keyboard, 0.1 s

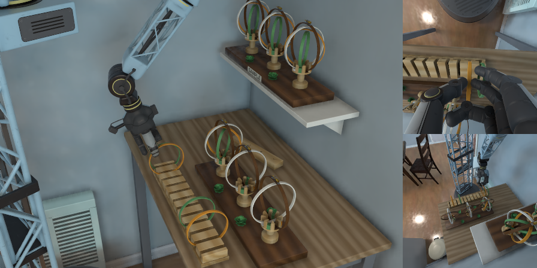R -167 804 1245, 28 96 10, -37 0 93, 5, tips 0 -17 176, 30 18 178, 0 11 177, -30 -25 119. Base. Camera 949, 0 51 86, 100 0 0

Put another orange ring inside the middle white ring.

> r6 x5
